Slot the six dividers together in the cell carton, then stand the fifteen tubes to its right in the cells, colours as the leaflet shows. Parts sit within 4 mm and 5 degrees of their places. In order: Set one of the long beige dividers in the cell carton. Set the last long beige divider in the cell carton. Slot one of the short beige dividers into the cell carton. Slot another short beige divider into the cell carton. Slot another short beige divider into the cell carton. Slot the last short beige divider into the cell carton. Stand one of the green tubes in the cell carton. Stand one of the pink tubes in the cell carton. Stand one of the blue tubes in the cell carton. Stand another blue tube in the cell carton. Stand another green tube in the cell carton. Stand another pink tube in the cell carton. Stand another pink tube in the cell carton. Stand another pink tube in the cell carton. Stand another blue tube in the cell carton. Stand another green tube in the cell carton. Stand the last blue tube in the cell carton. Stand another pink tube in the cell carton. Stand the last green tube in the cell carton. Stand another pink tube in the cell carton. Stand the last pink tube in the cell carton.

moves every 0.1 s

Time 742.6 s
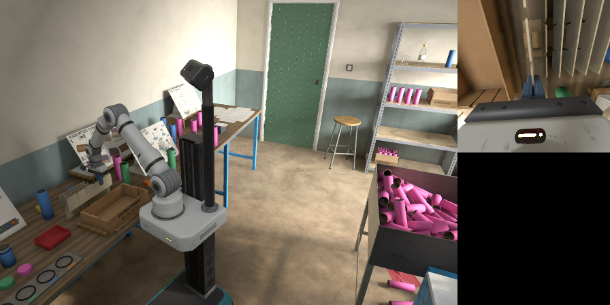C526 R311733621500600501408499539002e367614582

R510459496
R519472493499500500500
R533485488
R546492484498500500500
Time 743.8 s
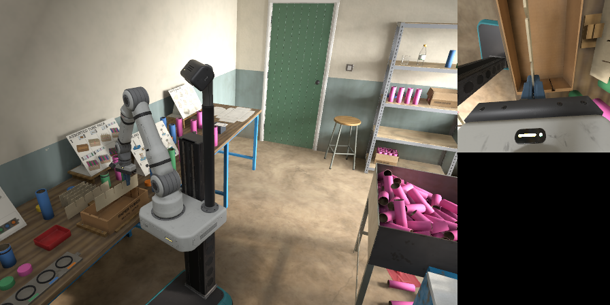C526 R358726604498600495408500540002e397590571

R503508499
hold
hold
hold
R499504498500499500500
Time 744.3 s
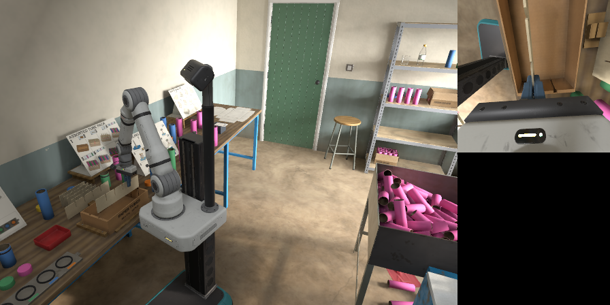C526 R359727604498600495408500540002e396591572

R498508497
R499510498
R500508500
R501505502
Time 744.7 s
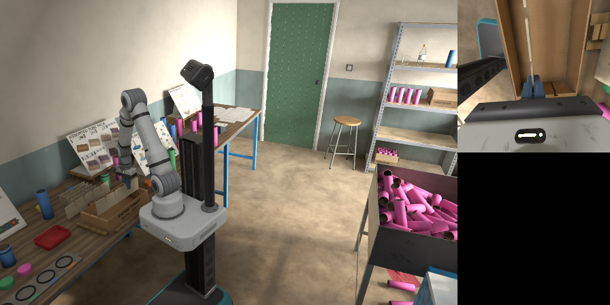C526 R358731603498600495408500539002e393593574

R502502503
R501502502502500500500
R500504500503500500500
R499507499503500499500
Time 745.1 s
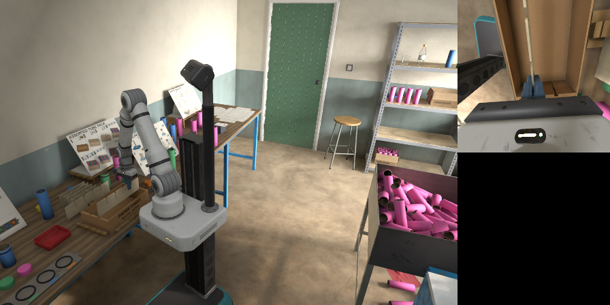C526 R359732604498600497408499539002e393593574

R499510498503500499500
R499514498502500499500
R500518498501500499500
R500521499
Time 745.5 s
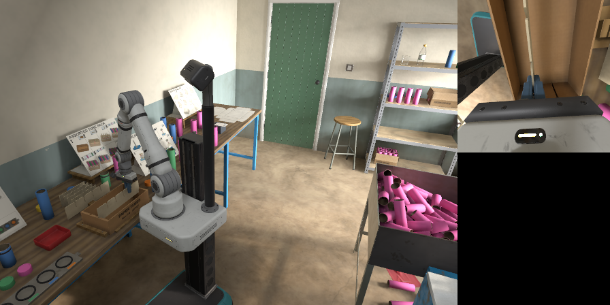C526 R358738604499600500408499539002e388596577

R500524499
R500524499
R500522500
R500518500
